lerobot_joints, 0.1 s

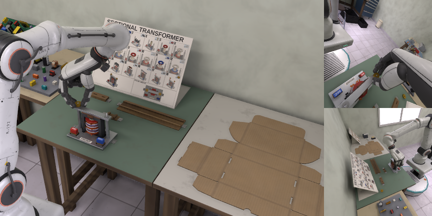R joints 13 12 97 -6 113 -162, 496 7 130, 0 1 -100, -31 95 1, 14, tips 22 49 176, 34 83 178, 9 86 178, -14 57 90, -30 56 80. Torso joints 357. Base. Camera -436 -604 899, 77 24 -58, 33 -94 5
{"j1.pos": 13.0, "j2.pos": 11.5, "j3.pos": 97.3, "j4.pos": -5.5, "j5.pos": 112.6, "j6.pos": -162.5, "grip.pos": 11, "thumb_x.pos": 21.6, "thumb_y.pos": 48.6, "thumb_z.pos": 176.2, "index_x.pos": 33.8, "index_y.pos": 83.1, "index_z.pos": 177.7, "middle_x.pos": 9.2, "middle_y.pos": 85.7, "middle_z.pos": 177.8, "ring_x.pos": -13.6, "ring_y.pos": 57.0, "ring_z.pos": 89.6, "little_x.pos": -29.8, "little_y.pos": 56.2, "little_z.pos": 80.4, "t1.pos": 357.1, "forward.pos": 0.0, "left.pos": 0.0, "turn_left.pos": 0.0}

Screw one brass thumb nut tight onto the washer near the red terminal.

{"j1.pos": 13.2, "j2.pos": 11.2, "j3.pos": 97.7, "j4.pos": -4.9, "j5.pos": 112.0, "j6.pos": -161.5, "grip.pos": 0, "thumb_x.pos": 23.3, "thumb_y.pos": 70.6, "thumb_z.pos": 168.8, "index_x.pos": 31.3, "index_y.pos": 72.1, "index_z.pos": 174.1, "middle_x.pos": 8.8, "middle_y.pos": 74.8, "middle_z.pos": 173.1, "ring_x.pos": -13.6, "ring_y.pos": 57.0, "ring_z.pos": 85.6, "little_x.pos": -28.9, "little_y.pos": 56.7, "little_z.pos": 77.3, "t1.pos": 357.2, "forward.pos": 0.0, "left.pos": 0.0, "turn_left.pos": 0.0}
